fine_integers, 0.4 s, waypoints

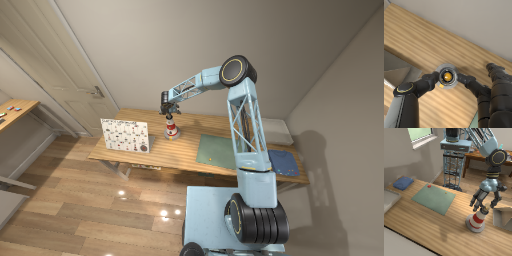R 795 433 319, 46 17 -87, 36 -93 0, 35, tips 0 -30 175, 30 95 176, 0 28 177, -30 95 176. Camera 16 206 1085, 63 2 -78, 3 -100 0
79500,43260,31930,-29042,-5349,-7657,3474,0,-2956,17541,3034,9548,17626,0,2848,17729,-3034,9538,17626

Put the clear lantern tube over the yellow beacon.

79432,43261,30867,-29025,-5342,-7684,1992,0,-2212,17355,3034,9510,17643,0,1862,17473,-3034,9501,17643
